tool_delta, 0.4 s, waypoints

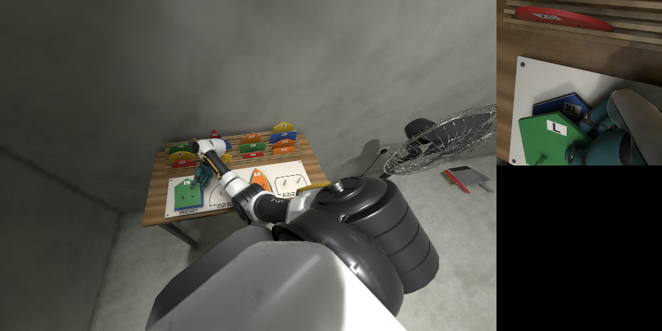R -256 689 364, -46 37 -81, -15 86 48, 2, tips 16 38 124, 21 56 127, 3 53 125, -12 51 122, -28 49 109. Base. Head -37 55. Camera 727, 0 82 57, 100 0 0

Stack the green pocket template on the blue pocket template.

R500499500500500500520t499492500i500512498m500512500r500510500l500516500 B500500500
